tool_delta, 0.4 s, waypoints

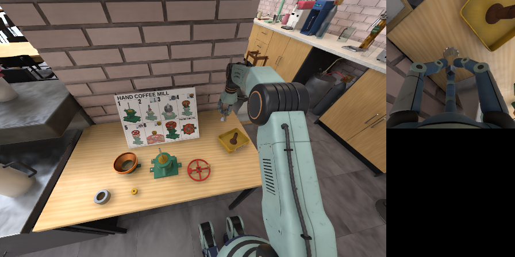R 195 518 600, 0 100 2, -76 1 -65, 15, tips 0 -15 146, 14 7 146, -14 8 146. Base. Camera 638, 0 74 67, 100 0 0

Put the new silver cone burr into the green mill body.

R500519409498501500485t500511495i485492491m515491491 B500500500
